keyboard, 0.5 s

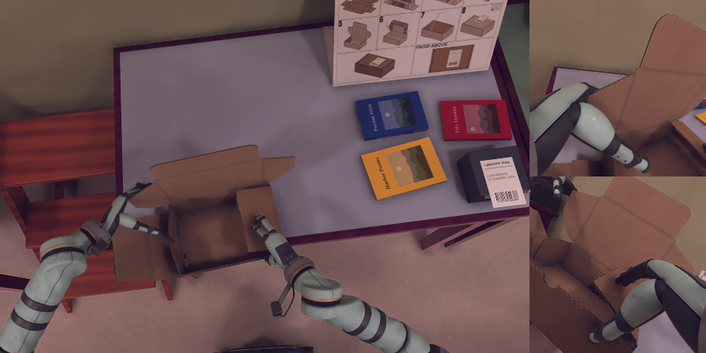R -38 992 171, -43 85 29, -33 -45 83, 76, tips 13 -5 104, 17 80 106, 4 87 105. L -260 919 229, 86 50 10, 13 -4 -99, 81, tips 13 10 103, 18 -89 104, 3 -89 105. Base. Camera 1084, -3 95 31, 100 3 0

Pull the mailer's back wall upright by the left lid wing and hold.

R> a5 f5 s1 q6 l5 x24 thumb 0 14 0 index 0 -7 0 middle 0 -4 0
